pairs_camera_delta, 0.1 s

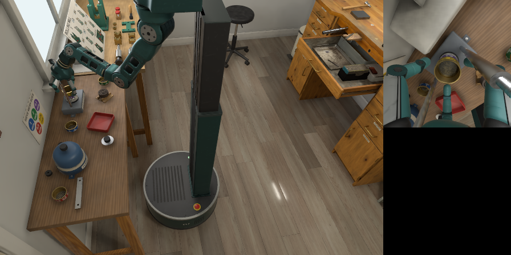R -638 -200 1358, -15 61 78, 93 -17 32, 77, tips 0 -47 153, 41 24 153, -40 23 152. Base. Camera 1048, 2 -64 -77

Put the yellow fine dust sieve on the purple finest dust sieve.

position x=+1 y=-21 z=-27 rotation rx=+0.3 ry=+0.0 rz=+0.0 grip=+1 thumb thumb_x=+0 thumb_y=-1 thumb_z=+0 index index_x=+1 index_y=+0 index_z=+0 middle middle_x=+0 middle_y=+0 middle_z=+0 | base forward=+0 left=+0 turn_left=+0.0
